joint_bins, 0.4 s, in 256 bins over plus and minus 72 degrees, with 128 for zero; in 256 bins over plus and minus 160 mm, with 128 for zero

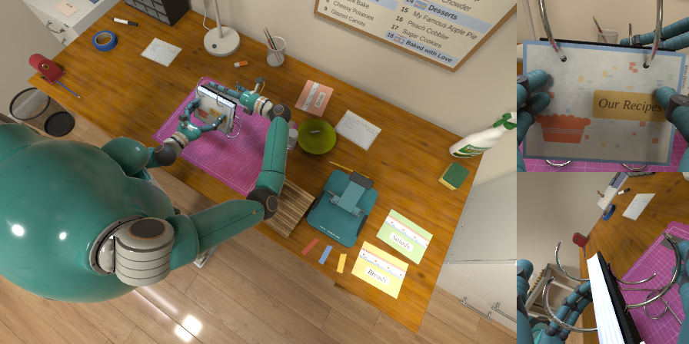R joints 50 31 -30 67 123 -62 59, 548 -15 208, 6 99 -16, 63 -16 -76, 126, tips 0 -75 145, 12 74 146, -12 74 146. L joints 16 6 -50 111 -59 -65 154, 461 13 154, 99 2 -16, 3 -100 3, 100, tips 0 59 145, 12 -57 146, -12 -58 146. Torso joints 485. Base. Camera 122 -444 948, 28 20 -94, 55 -84 -1

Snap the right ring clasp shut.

122 126 134 134 125 127 101 255 128 128 128 128 128 128 128 128 128 128 128 128 128 128 128 128 202 128 128 128 128 128 128 128 128 128 128 128 128 128
